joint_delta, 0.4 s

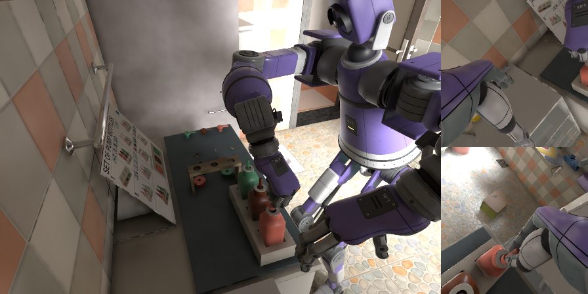R joints 122 -4 -93 66 112 -68 -38, 464 181 1019, 5 -18 -98, -25 95 -19, 0, tips 15 36 124, 16 55 126, 7 44 67, -10 42 59. L joints 112 80 -64 95 99 -76 -12, 492 393 1122, 0 0 -100, -89 46 0, 96, tips 15 12 123, 21 -106 124, 4 -106 125, -13 -107 122. Torso joints 434. Base. Camera 744 548 1497, -30 -76 -57, -92 40 -5

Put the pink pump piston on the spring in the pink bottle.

R489511503514493518499501t501506498i501495498m500500500r500500500 L500500500500500500501500 B500500500
